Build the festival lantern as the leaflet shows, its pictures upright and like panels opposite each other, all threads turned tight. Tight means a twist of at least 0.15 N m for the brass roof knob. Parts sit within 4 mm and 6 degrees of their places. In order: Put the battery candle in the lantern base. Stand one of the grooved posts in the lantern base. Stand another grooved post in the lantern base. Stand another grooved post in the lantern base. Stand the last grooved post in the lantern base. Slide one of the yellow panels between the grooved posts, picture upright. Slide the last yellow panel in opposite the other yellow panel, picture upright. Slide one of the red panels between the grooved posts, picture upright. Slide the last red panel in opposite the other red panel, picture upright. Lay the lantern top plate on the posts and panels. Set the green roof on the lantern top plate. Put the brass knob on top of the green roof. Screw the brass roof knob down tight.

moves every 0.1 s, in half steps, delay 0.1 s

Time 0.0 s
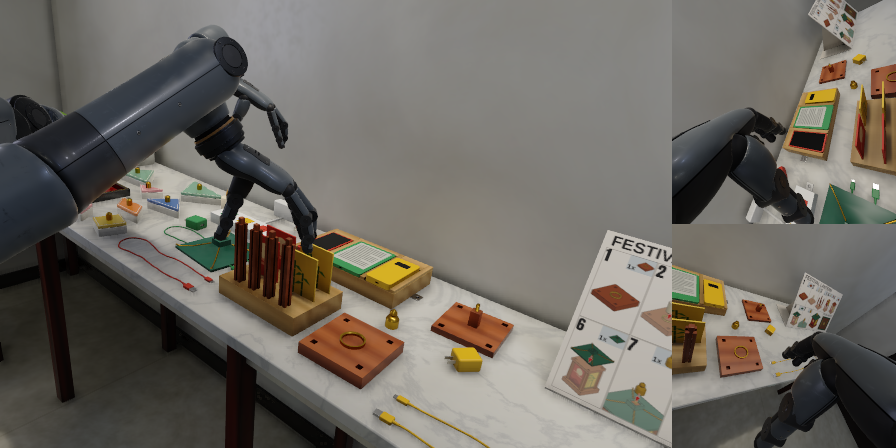C522 R481569407500600500599500513096t517487622i529606624m506607625r482607621e426547323 L460561522501600500401501488096t517513622i529394623m506393625r482393621e374575544

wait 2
Lr501511502
Lr504542495
Lr505563468
Lr504551450
Lr501523457
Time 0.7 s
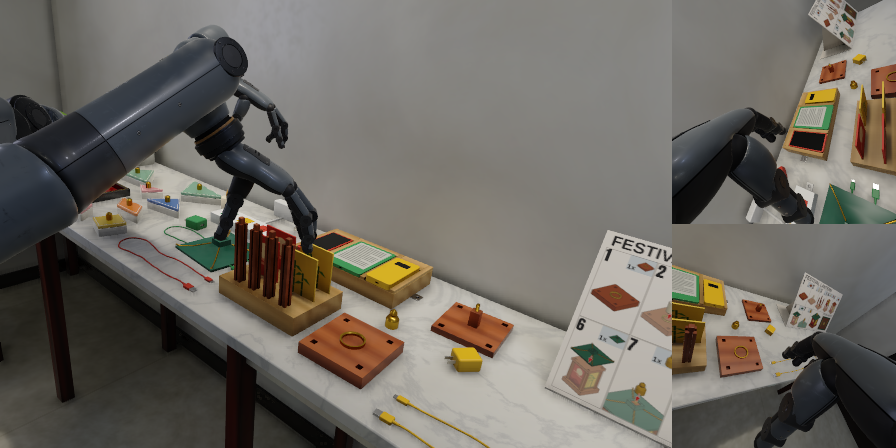C522 R481569407500600500599500513096t517487622i529606624m506607625r482607621e426547323 L460561522501600500401501488096t517513622i529394623m506393625r487450603e374575544

hold
Lr500501493
Lr500499495
L497500506t500494502i499506501m500506500
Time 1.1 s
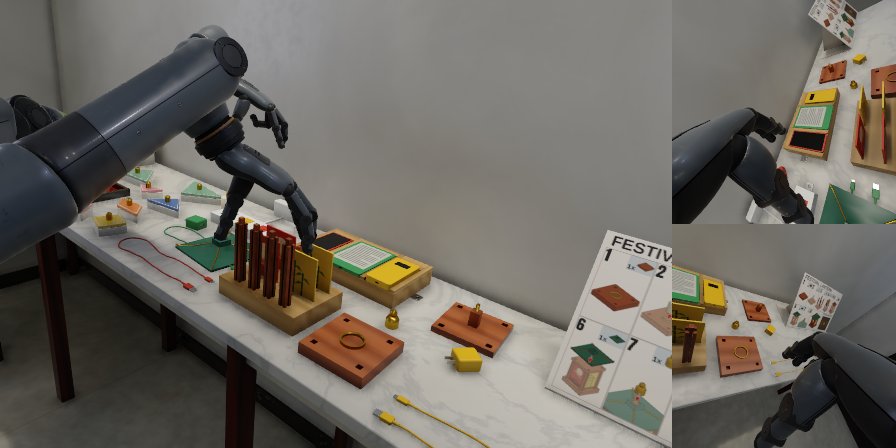C522 R481569407500600500599500513096t517487622i529606624m506607625r482607621e426547323 L460561522501600500401501488096t517513622i529394623m506393625r487461570e374575544

L492500515t500489502i499511501m500512500e483494507
L485510532t500488501i499511501m500512500e459494512
L478524552t500488500i499512500m500512500e453506509
L472538567t500490500i499512500m500512500
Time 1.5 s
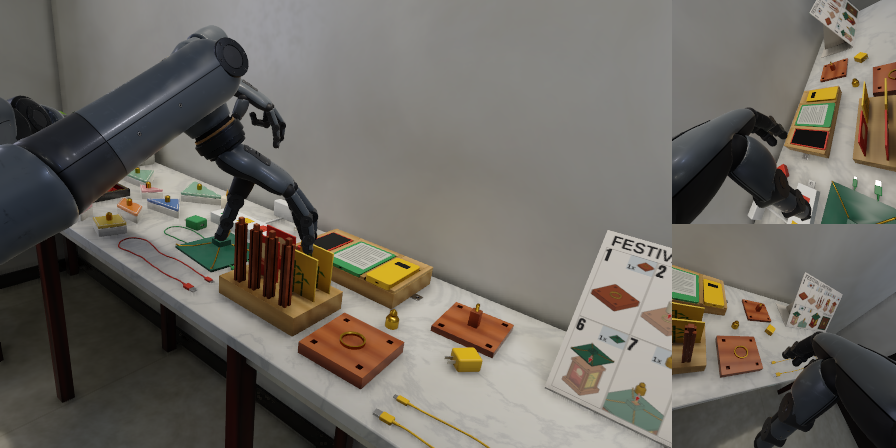C522 R481569406500600500599500513096t517487622i529606624m506607625r482607621e426547323 L458562527501600500401501488079t517501624i528406625m506405625r487460567e367575545

L468548577t500488500i499511500m500512500
L466552581t500492500i500502500m500503500
L465554579t501479498i499508500m500508499r500500497
L465554579t500498500i500502500m500502500r500501500
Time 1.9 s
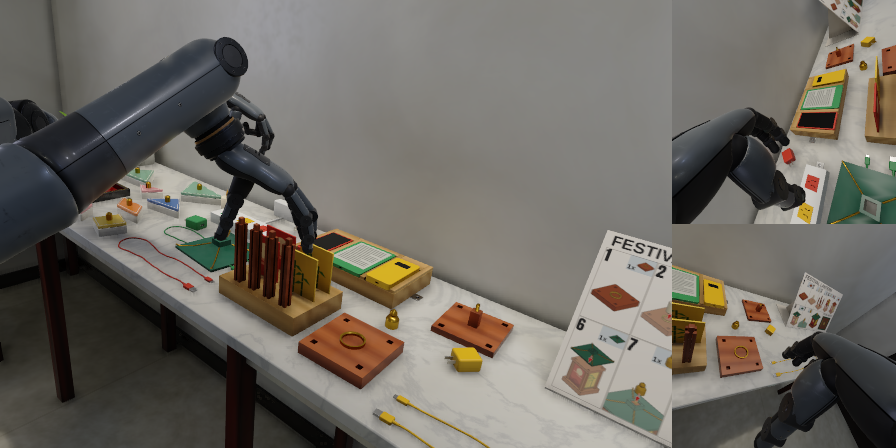C522 R481569407500600500599500513096t517487622i529606624m506607625r482607621e427547323 L451573544501600500401501488056t517488624i527416625m506416625r487460567e356584544

L466552581t500491499i499507499m500507499r500500499
L467552580t499507500i500499499m500499500r500500501
L467554580i500498500
L467554580r500500501
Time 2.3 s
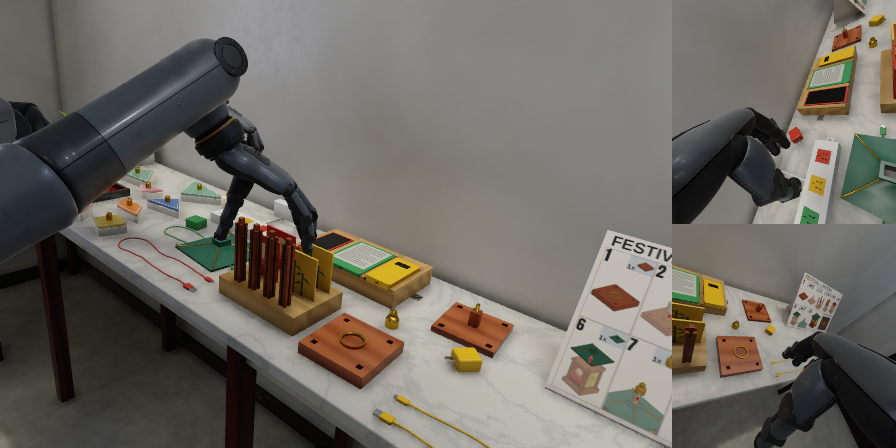C522 R481569407500600500599500513096t517487622i529606624m506607625r482607621e426547323 L443584561501600500401501488045t517483623i526421624m506421624r487460566e349591541

L465552579
L465552579
L466554578
L469550575501500502500
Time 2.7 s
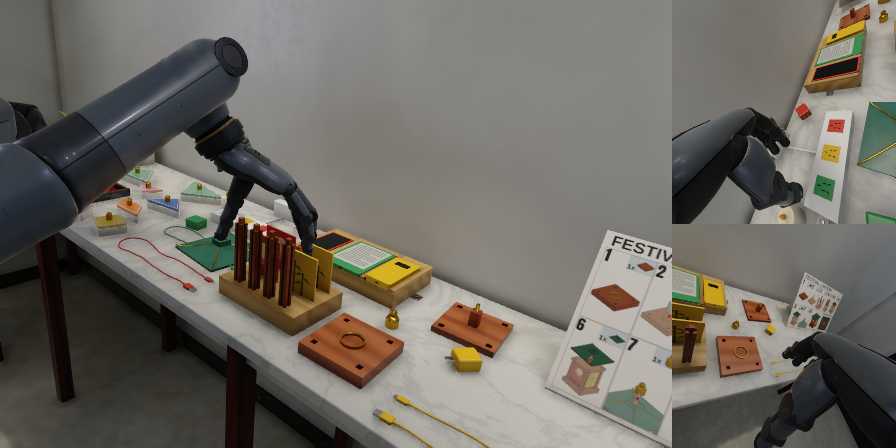C522 R481569407500600500599500513096t517487622i529606624m506607625r482607621e426547323 L435596579501600500401501488051t516487623i527419625m506419624r487460567e345594539

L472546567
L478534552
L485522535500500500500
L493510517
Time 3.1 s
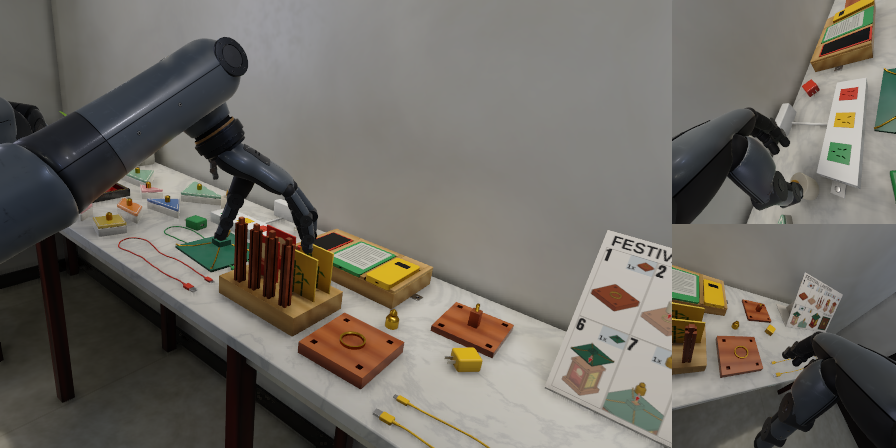C522 R481569407500600500599500513096t517487622i529606624m506607625r482607621e426547323 L430605593500600500401500488051t516487623i527419625m506419624r487460567e344593539

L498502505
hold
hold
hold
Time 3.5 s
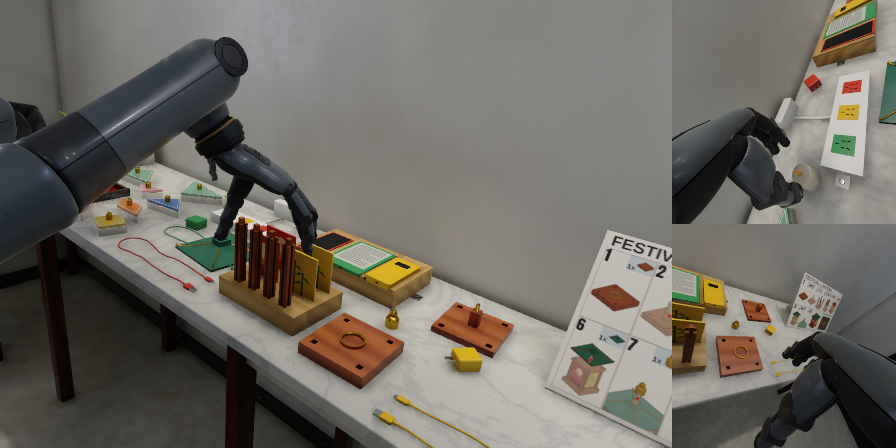C522 R481569407500600500599500512096t517487622i529606624m506607625r482607621e427547323 L429606594500600500401500488051t516487623i527419625m506419624r487460567e344593539

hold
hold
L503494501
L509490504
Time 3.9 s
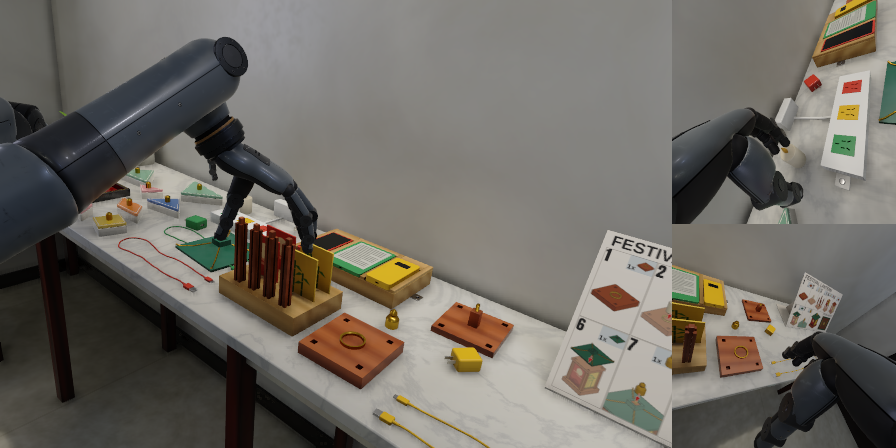C522 R481569407500600500599500512096t517487622i529606624m506607625r482607621e427547323 L429606594500600500401500488051t516487623i527419625m506419624r487460567e344593539

L523498510
L536512513
L536518513
L528514510
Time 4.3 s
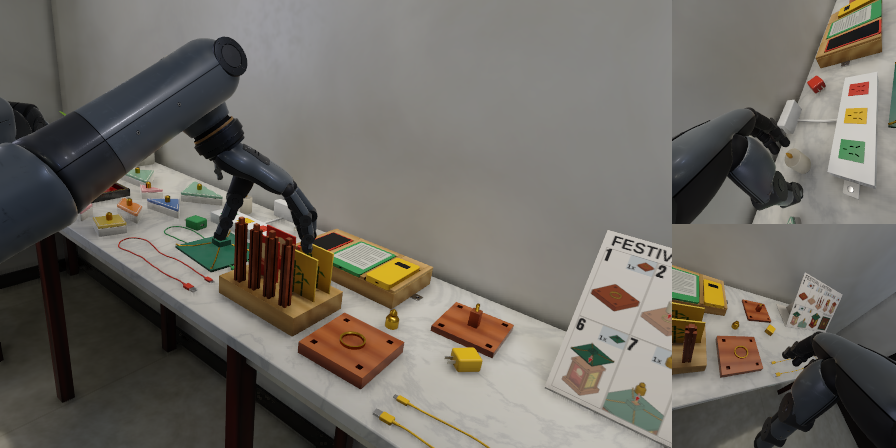C522 R481569407500600500599500513096t517487622i529606624m506607625r482607621e427547323 L435607596500600500401500488051t516487623i527419625m506419624r487460567e350591541

L514506506
hold
hold
hold
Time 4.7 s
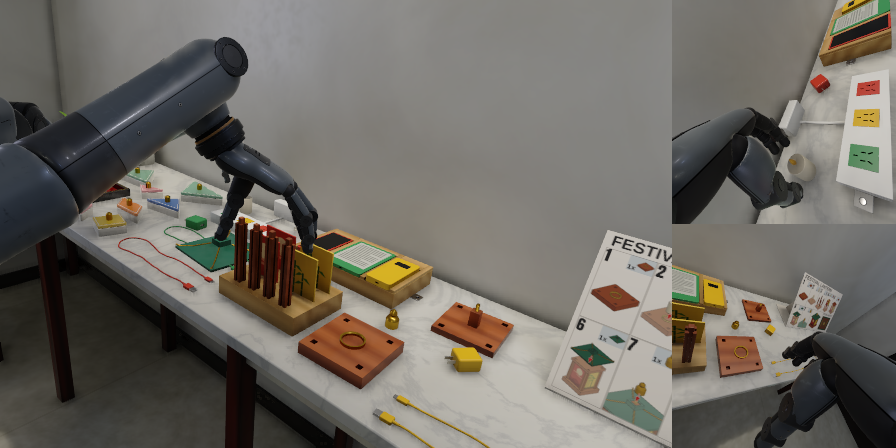C522 R481569407500600500599500512096t517487622i529606624m506607625r482607621e426547323 L438608598500600500401500488051t516487623i527419625m506419624r487460567e352590541

L500494500
L504488500
L515492503
L522502507
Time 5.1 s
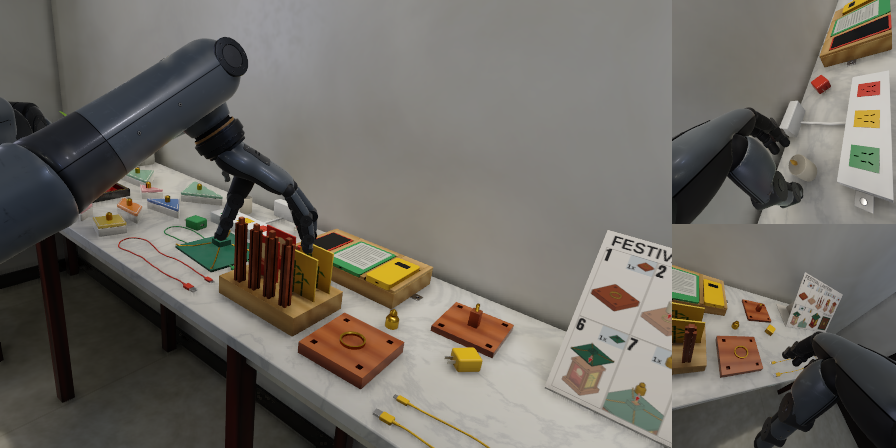C522 R481569407500600500599500513096t517487622i529606624m506607625r482607621e427547323 L438607598500600500401500488051t516487623i527419625m506419624r487460567e353589542

L524506508
L521508505
L511504503
hold
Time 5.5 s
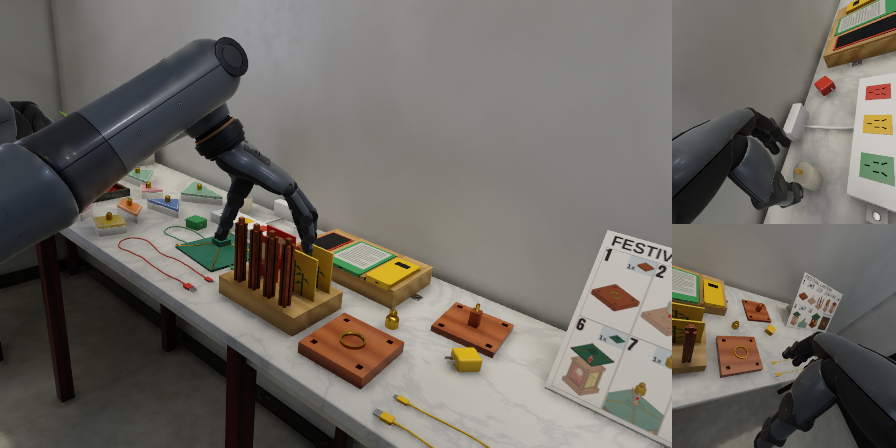C522 R481569407500600500599500512096t517487622i529606624m506607625r482607621e427547323 L443608599500600500401500488051t516487623i527419625m506419624r487460567e357588542

hold
hold
L499510498
L501522497
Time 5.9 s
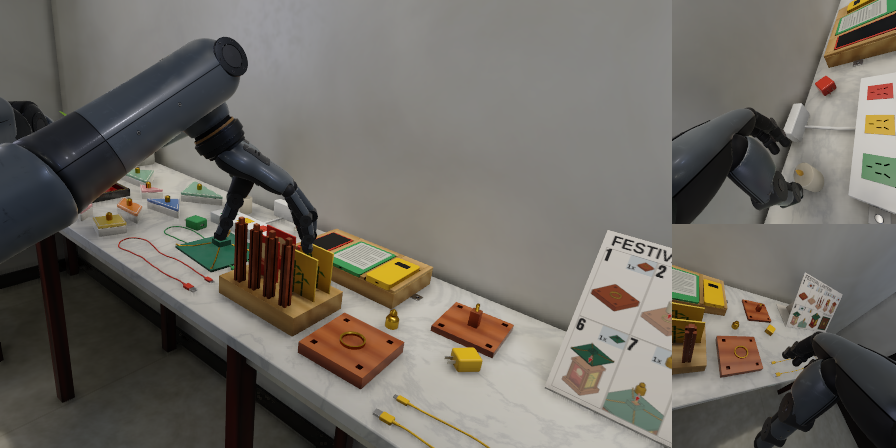C522 R481569407500600500599500512096t517487622i529606624m506607625r482607621e427547323 L443609599500600500401500488051t516487623i527419625m506419624r487460567e357588542

L502536499
L500544500
L500552500
L500550500
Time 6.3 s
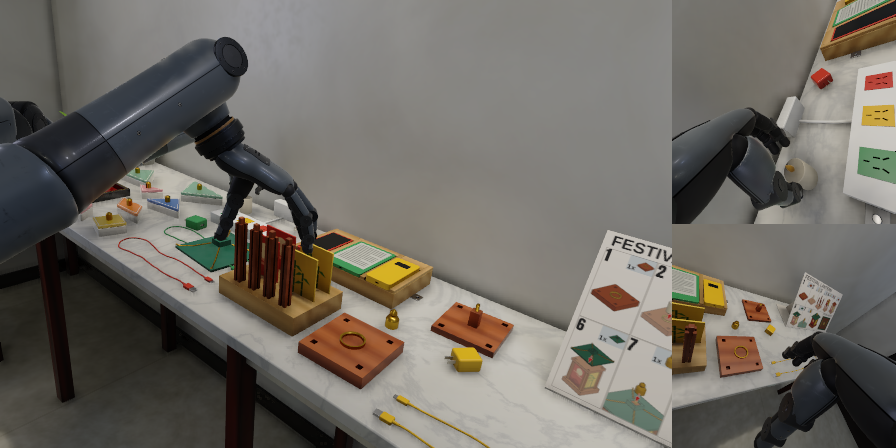C522 R481569407500600500599500513096t517487622i529606624m506607625r482607621e427547323 L443618599500600500401500488051t516487623i527419625m506419624r487460567e356592540

L499538498
L499524498
L500512500
hold
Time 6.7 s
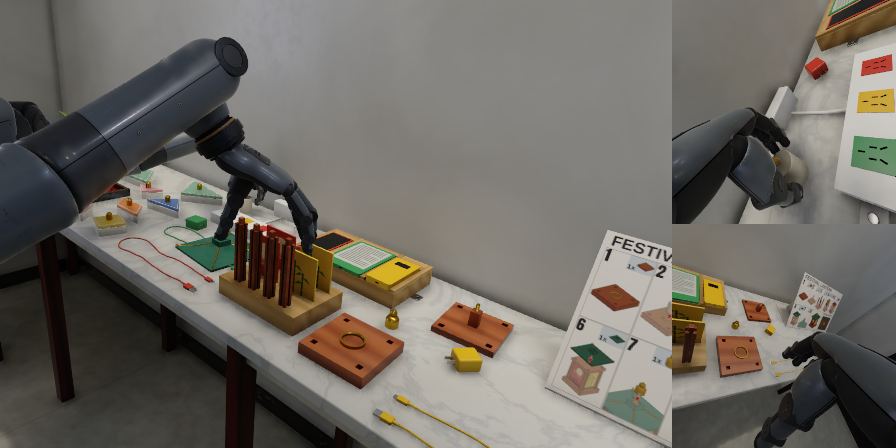C522 R481569407500600500599500513096t517487622i529606624m506607625r482607621e427547323 L443624599500600500401500488051t516487623i527419625m506419624r487460567e356594539

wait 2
Lt500494500i500505500m500505500
hold
Li500505500
Lt500496500i500505500m500504500
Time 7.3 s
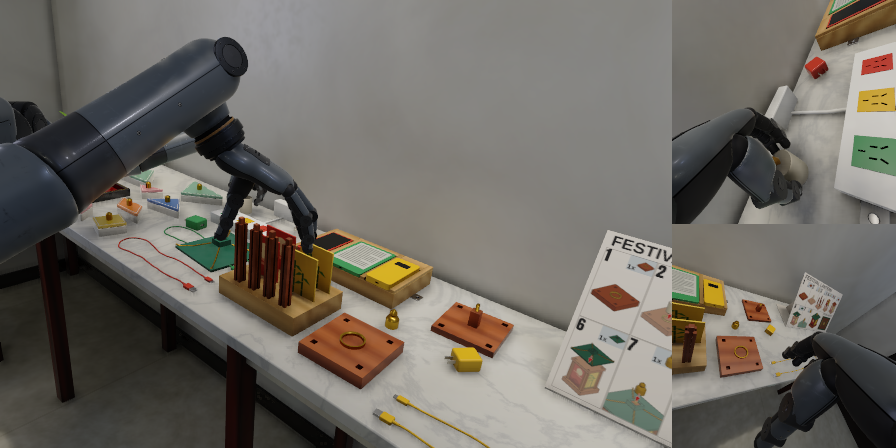C522 R481569407500600500599500512096t517487622i529606624m506607625r482607621e427547323 L443624599500600500401500488042t516482623i526423625m506423624r487460567e356594539

Lt500497500i500505500m500504500
Lt500497500i500505500m500504500
Lt500497500i500505500m500504500
Lt500497500i500505500m500504500
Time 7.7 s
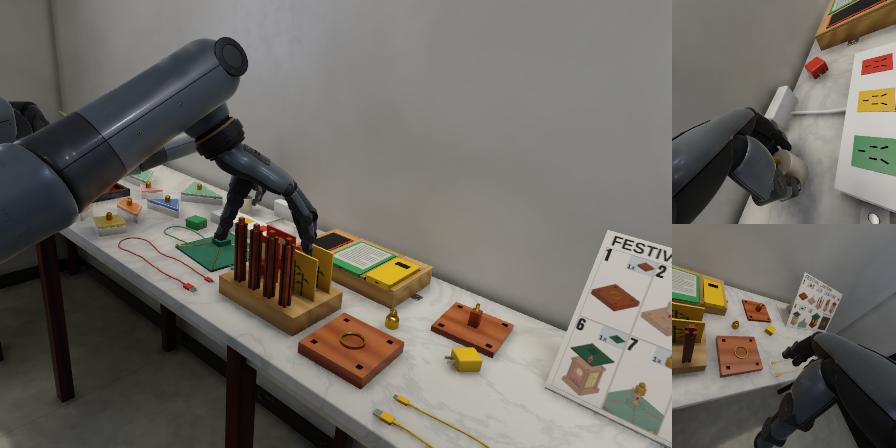C522 R481569407500600500599500512096t517487622i529606624m506607625r482607621e427547323 L443624599500600500401500488034t517479623i526429625m506428624r487460567e356594539

Lt500501500i499505500m500499500
Lt501494499i500503499m500502499r500500499
Lt501486497i500505498m500505498r500500497
Lt502485497
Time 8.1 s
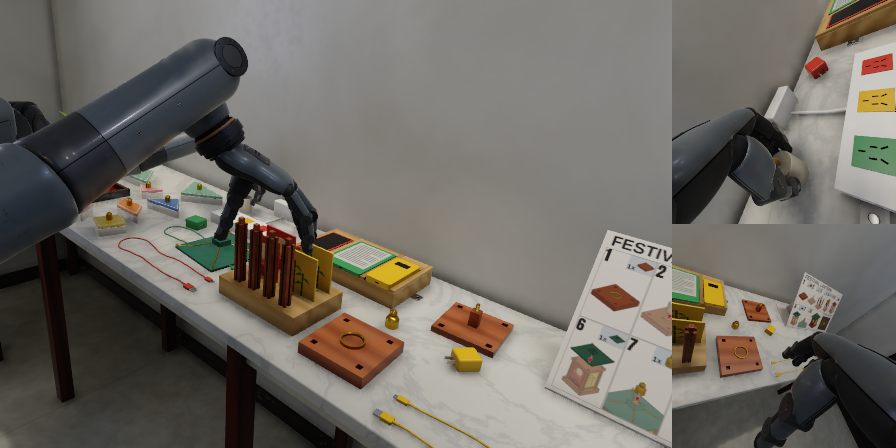C522 R481569407500600500599500513096t517487622i529606624m506607625r482607621e427547323 L443624599500600500401500488031t517478623i525431625m506429624r487460565e356594539

L500494500i500506499m500505499r500500497
L500484500t501487498i499507499m500506499r500500497
L499470498r500500497
L495456494m500507498r500500497
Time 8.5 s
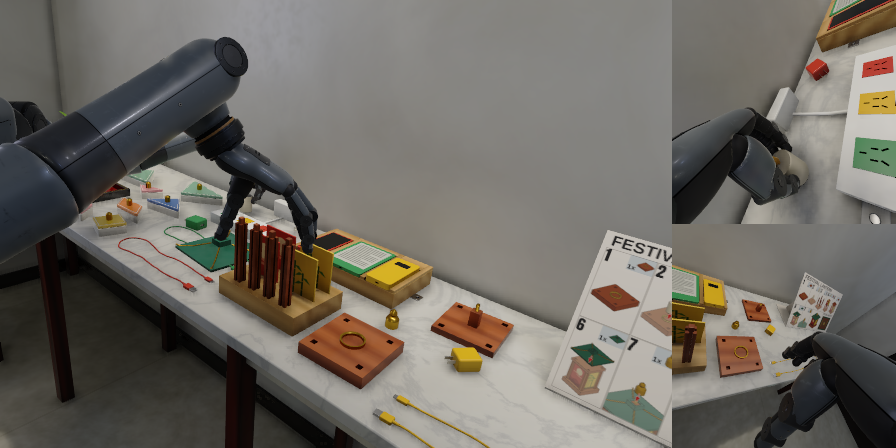C522 R481569407500600500599500512096t517487622i529606624m506607625r482607621e427547323 L443621599500600500401500488030t517477623i525431625m506429624r487460561e356593540

L490452489
L484458483t501486497i499508498r500499497
L478470475m500507498
L473484469t501485497
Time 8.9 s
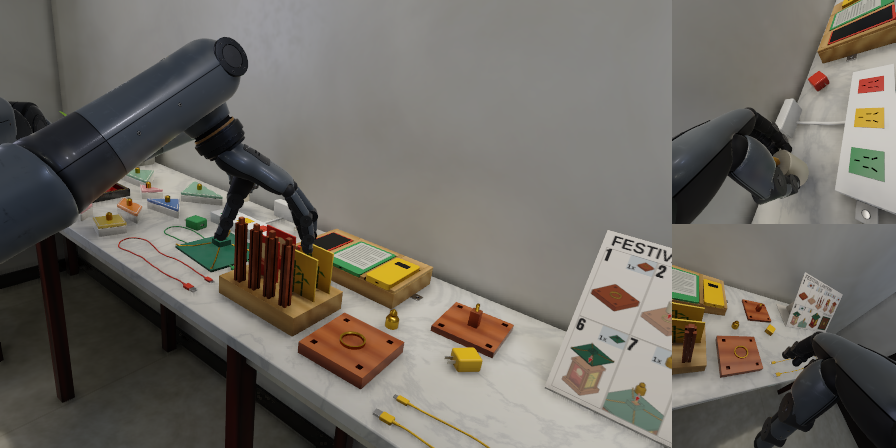C522 R481569407500600500599500512096t517487622i529606624m506607625r482607621e427547323 L440612595500600500401500488030t517477623i525432625m506429624r487459558e352592540

L470500468t501484496m500508498r500499499
L470518468t502483496i499509498
L477532465t502482495m500509497r500499499
L487540457r500499499
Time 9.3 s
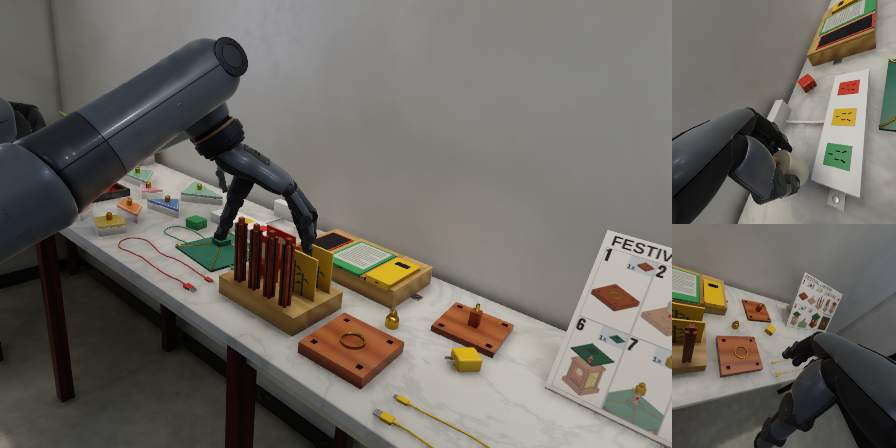C522 R481569407500600500599500513096t517487622i529606624m506607625r482607621e427547323 L434615588500600500401500488030t516477623i525432625m506429624r487458557e344598536

L493536461
L497530472
L499534485
L502524495
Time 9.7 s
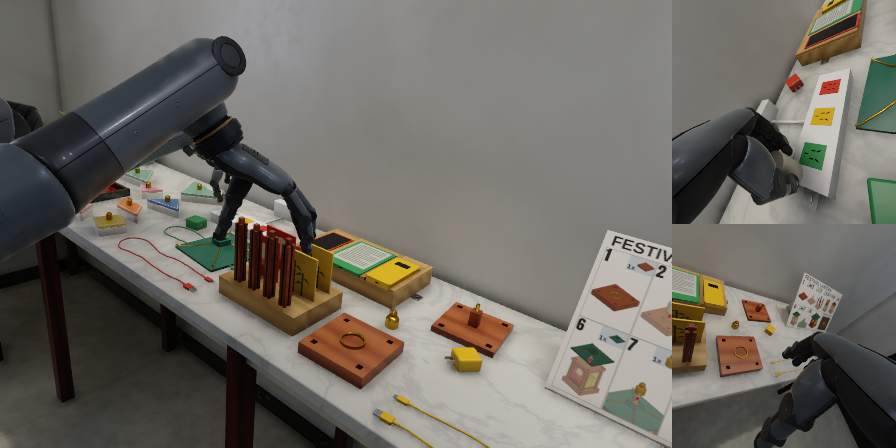C522 R481569406500600500599500513096t517487622i529606624m506607625r482607621e427547323 L433620582501600501401501488024t517474622i525438623m506429624r486457556e340601533

Lt501484496m500513497
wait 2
R501498502 L501508502t500485497m500514496
R501490502e500490500 L501502502e498490501
R501480502e500480500 L501490502e498478501
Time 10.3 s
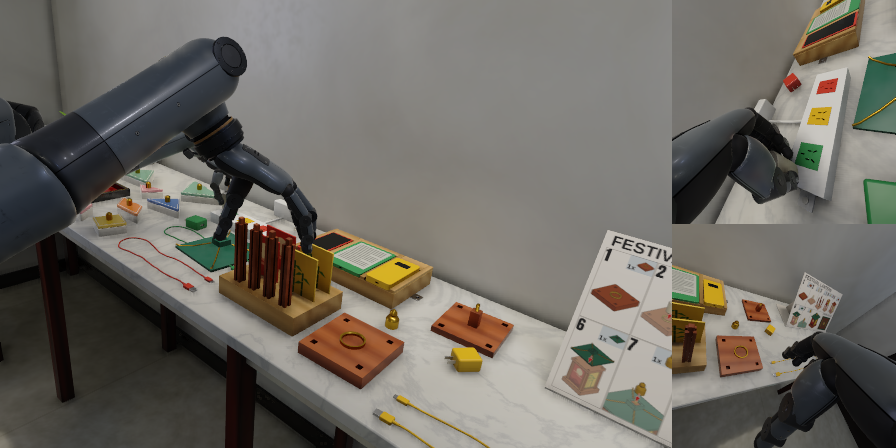C522 R481569406500600500599500513096t517487622i529606624m506607625r482607621e426546323 L433620581501600500401501488021t517472623i525440623m506429624r486457556e340601533

R501472502e500470500 L499478503e500470500
R500464500e500464500 L501462502t499491498i500498501m500512497e500464500
R499454498e500458500 L500452500m500512496e501458502
R499450498e501456502 L500448500t499492498i500501500e501456502
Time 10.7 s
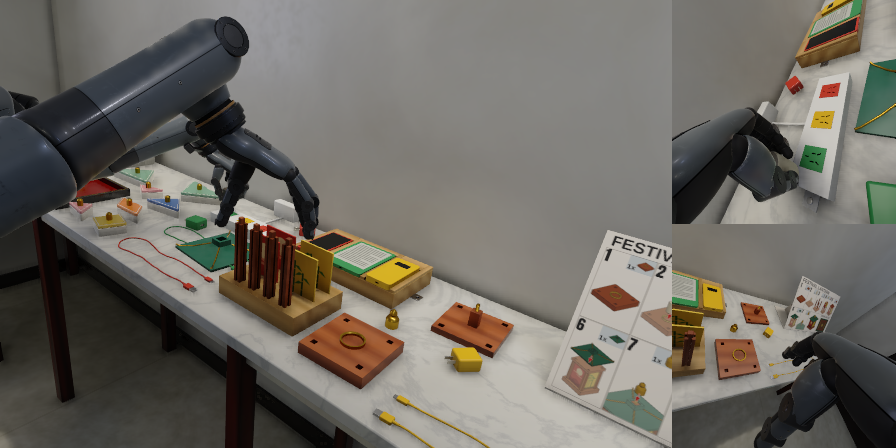C522 R481562407500600500599500512096t517487622i529606624m506607625r482607621e427538323 L434614582500600500401500488022t517472623i525439624m506429625r486457556e340593533

R500452500e501456502 L500452500t499496499i500499500m500508498e501456502
R498460501e500460500 L500458500m500508498e500458500
R498462501e500460500 L500460500i500499500e500460500
R500460500e500460500 L500458500e500460500
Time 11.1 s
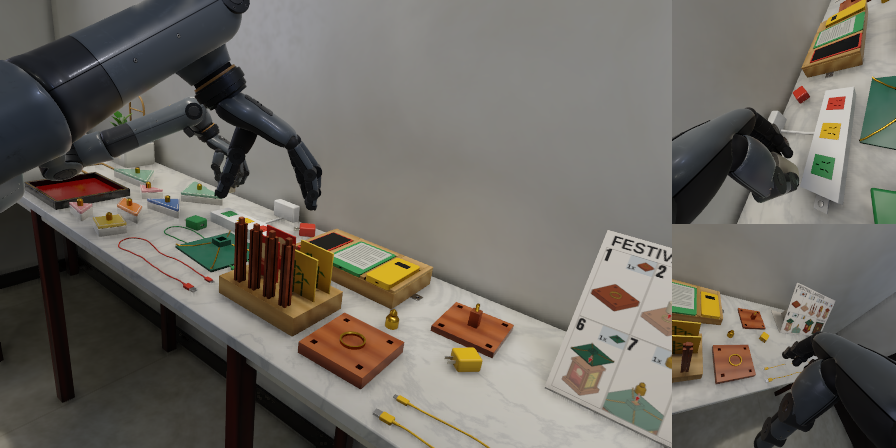C522 R481551407500600500599500512096t517487622i529606624m506607625r482607621e427529323 L433604582500600500401500488024t517474623i525438624m506430625r486457556e340584533

R500462500e500462500 L500460500e500462500
R500464500e500462500 L500464500e499462498
R500460500e500460500 L500462500e499460498
R499456498e500458500 L500458500e500458500
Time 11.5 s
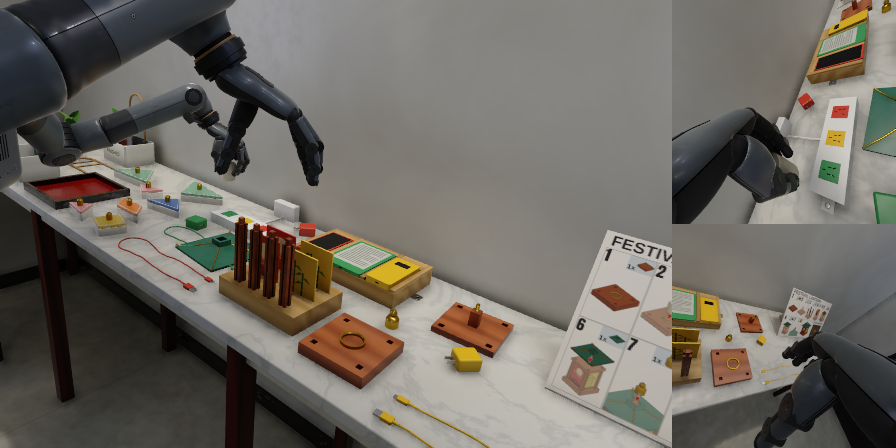C522 R481543407500600500599500512096t517487622i529606624m506607625r482607621e427520323 L434595582500600500401500488024t517475623i525438624m506430625r486457556e340575533

R499460498e499460498 L499458498e500460500
R500460500e500460500 L499458498e500460500
R500458500e500458500 L500458500e500458500
R500458500e500458500 L500458500e500458500
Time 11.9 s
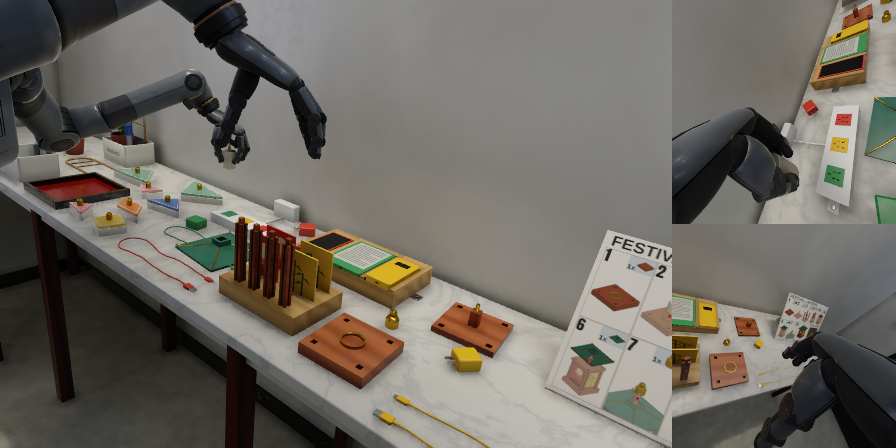C522 R481533407500600500599500513096t517487622i529606624m506607625r482607621e427511323 L433586582500600500401500488024t517475623i525438624m506430625r486457556e340566533

R500460500e500458500 L500458500e500458500
R500460500e500460500 L500460500e500460500
R499462498e500462500 L500462500e500462500
R499462498e500462500 L500460500e500462500
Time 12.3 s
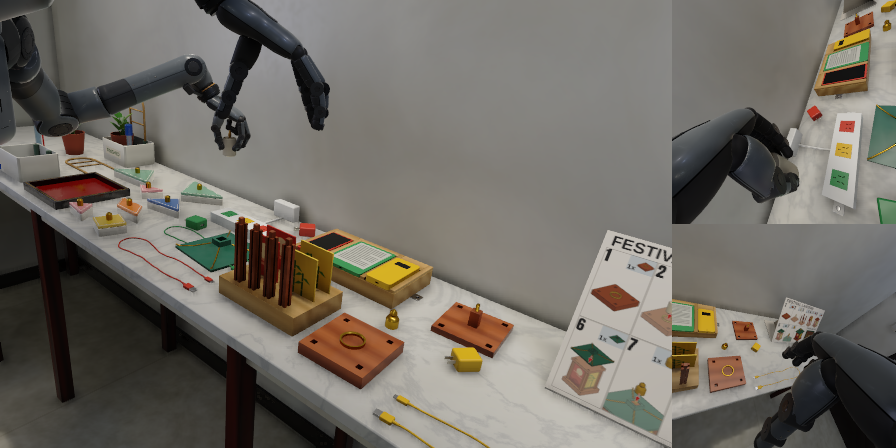C522 R481524407500600500599500512096t517487622i529606624m506607625r482607621e427502323 L433577582500600500401500488024t517475623i525438624m506430625r486457556e340557533

R500460500e500460500 L500460500e500460500
R500460500e500460500 L500460500e499460498
R500462500e500460500 L499462498e499460498
R500464500e499460498 L499464498e499460498
